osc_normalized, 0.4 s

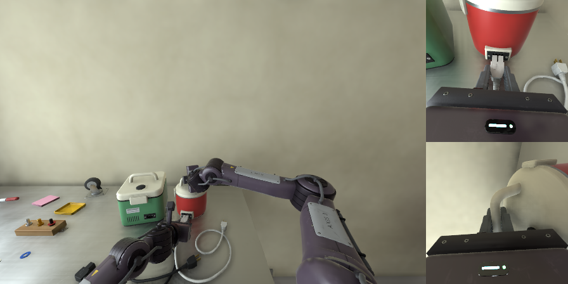R 655 -444 173, 84 -39 -38, -34 17 -92, 14. L 550 -328 45, 52 -69 -49, -80 -60 -1, 26. Camera 118 -67 512, 68 -69 -24, -71 -70 0

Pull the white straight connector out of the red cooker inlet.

[0.001, -0.012, -0.004, 0.000, 0.000, -0.002, 1.00, 0.007, -0.015, -0.006, 0.000, 0.000, -0.002, 1.00]
